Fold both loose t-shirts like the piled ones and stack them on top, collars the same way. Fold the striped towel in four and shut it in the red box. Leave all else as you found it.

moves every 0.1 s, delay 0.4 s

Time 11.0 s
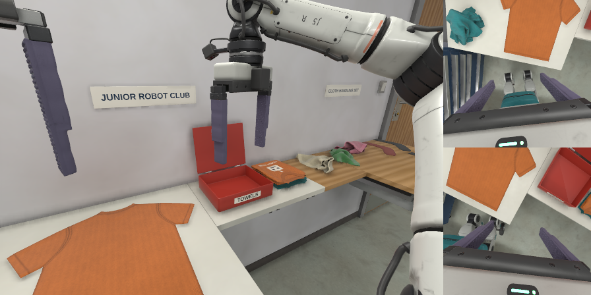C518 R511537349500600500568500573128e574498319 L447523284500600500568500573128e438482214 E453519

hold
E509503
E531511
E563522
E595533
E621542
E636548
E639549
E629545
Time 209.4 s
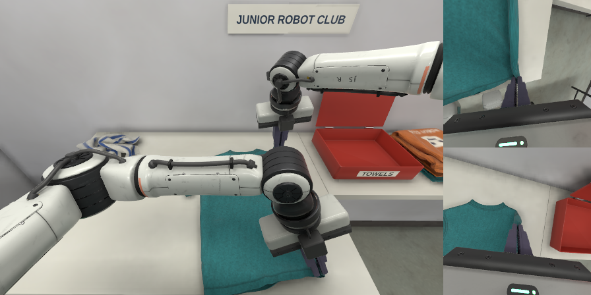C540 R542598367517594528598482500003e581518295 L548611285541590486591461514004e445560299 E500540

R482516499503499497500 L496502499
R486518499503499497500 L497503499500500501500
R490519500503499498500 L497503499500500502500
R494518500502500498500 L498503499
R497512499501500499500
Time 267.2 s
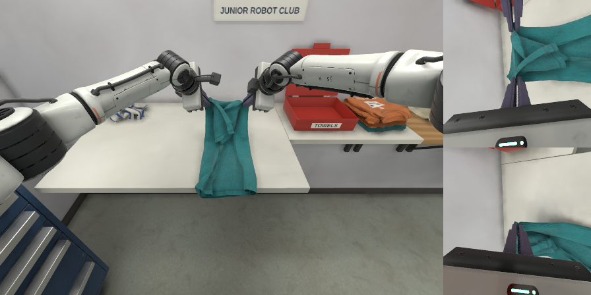C540 R521583411478568570491570429005e572524299 L486584411522568570509570429004e429543302 E500540

R500500475491499500500 L500499475492501500500
R500499475491499500500 L500498475491501500500
R500499475491499499500e505490495 L500498475491501501500
R501499476492499499500e505489495 L500500476492501501500
R500504477494499500500 L500505477494501500500
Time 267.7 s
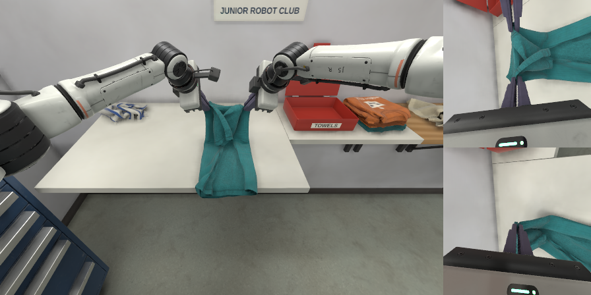C540 R522583401477576561492561421005e577519297 L486583401522576561508561421004e424540301 E500540

R501508478497500500500 L500509478
R501511479498500500500 L500511479498500500500
R501511479 L499511479
R501511479499500500500 L499510479
R501510479498500500500 L499510479498501500500
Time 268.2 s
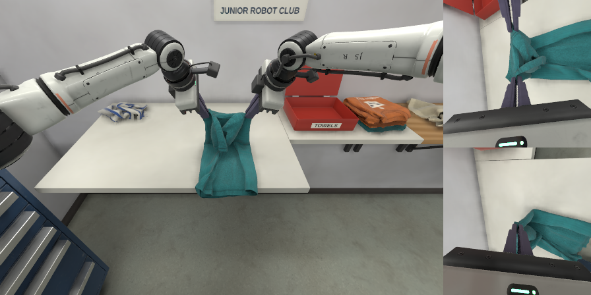C540 R522583387477584550494550413005e581514294 L486583387523584550507550414004e420538300 E500540

R500510479 L499511479
R501511479 L500512479e488503495
R501514478501500499500e511500495 L500514478501500500500e487503494
R501516478503500500500e515508496 L500515478504499500500
R501518478505501500500e516511496 L499517478505499500500
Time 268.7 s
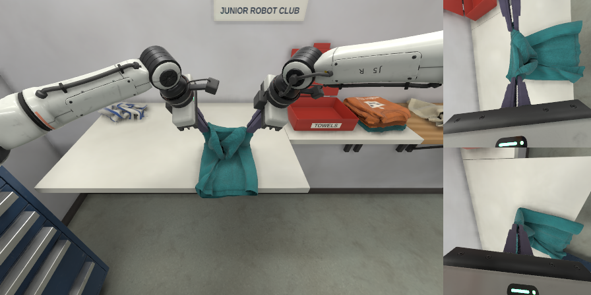C540 R522589376476585548494548412005e587511291 L486589376523585548506548412004e411541297 E500540

R501517478505501500500e513508496 L499517478504500500500
R501517477505501500500 L499518477504500500500
R501517478505501500500 L499518478505499500500
R501517479506501500500 L499516479506499500500
R501516480507501500500 L499515480507499501500
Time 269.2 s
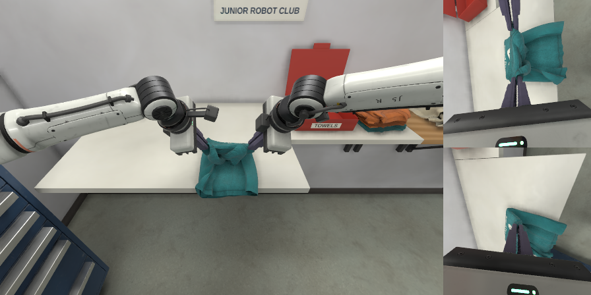C540 R522597364477583551494551414005e594513288 L486597363523582552507552415004e403545294 E500540

R501514481508501500500 L499515481508499501500
R500513483507501500500 L499513482507499500500
R500507490504501500500 L499508489504499500500
R500502497502500500500 L500503497
hold
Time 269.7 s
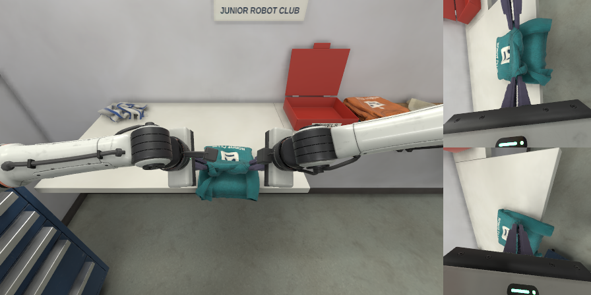C540 R522606351477576561492561421005e600519287 L485606351522576561508561421004e398552290 E500540

hold
hold
hold
hold
hold
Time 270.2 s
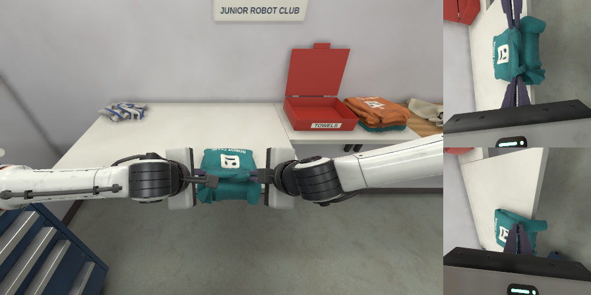C540 R522609346477571566492566426005e602525287 L485609346522572566509566426004e397556288 E500540

hold
hold
hold
hold
hold
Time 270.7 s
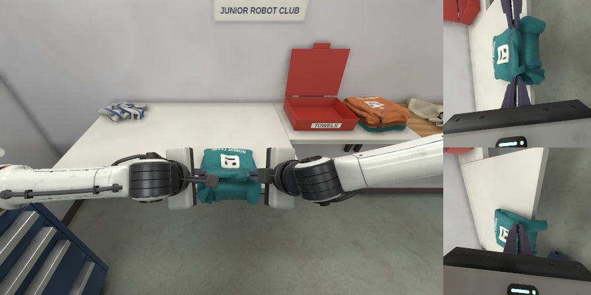C540 R522609347478571566492566426005e602525287 L485609347522572566509566426004e397556288 E500540

hold
hold
hold
hold
hold
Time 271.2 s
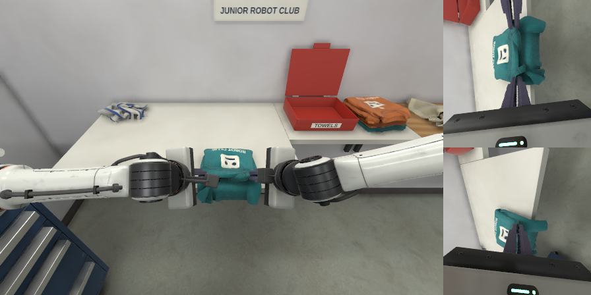C540 R522609347478571566492566426005e602525287 L485609347522572566509566426004e397556288 E500540

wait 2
R500501500498500500517 L499500500498500500517
R500501500496500500500 L500501500496500500500
R501501500495500499500e502499499 L500501500496500500500
R501502500495499499500 L500501500495501500500
R500503499491499500500 L500502500491502500500
R500504498486499500500 L500504499486502500500
R500504499484498499500 L500505498484502500500
R500505498484498499500 L500504498484502500500
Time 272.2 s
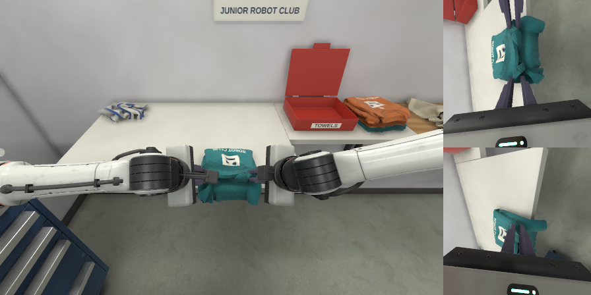C540 R523610347478575562492562422022e602524287 L485610346522575562508562422021e397554289 E500540

R499504494484498500500 L500505495484502501500e507490506
R499504490484498500500 L501505491485502501500e508492506
R499505489484498500500 L501504488485501500500
R499505487485498500500 L501504488485501500500
R499504485489498500500 L501503486488502500500
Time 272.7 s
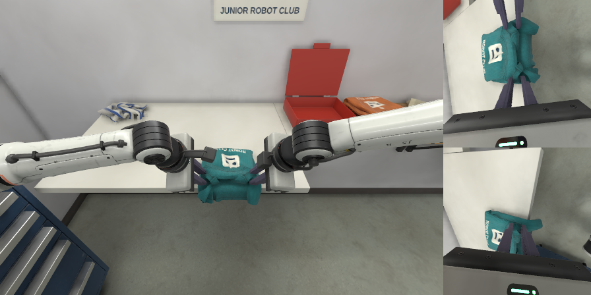C540 R523612346477589539495539408022e598518288 L485612346524589539505539408021e400550291 E500540

R500503483492499500500 L500503484492501500500
R500503483494500500500 L500503483495500500500
R500503483495499500500 L500503483495501500500
R501503481 L499503481
R501502479499500500500 L499503479499500500500
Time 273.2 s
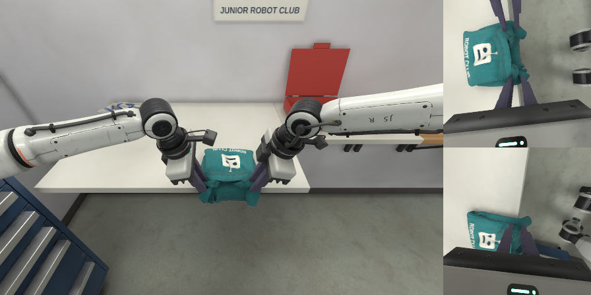C540 R522614339476596515499515401022e596522290 L485614339524596514502514401021e403549293 E500540

R501501479e505493495 L499502479
R502502480 L499501480
R501501488 L499501488
hold
hold
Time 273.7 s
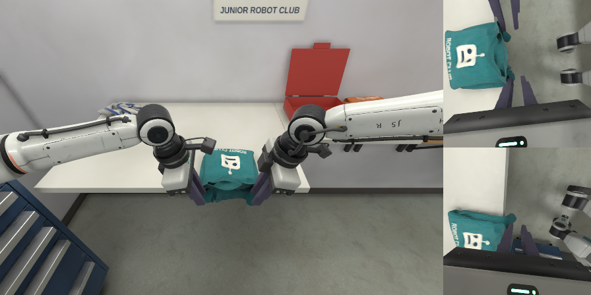C540 R522615328476597509499509400022e599520288 L485616328524597509501509400021e400550291 E500540

hold
hold
hold
hold
hold
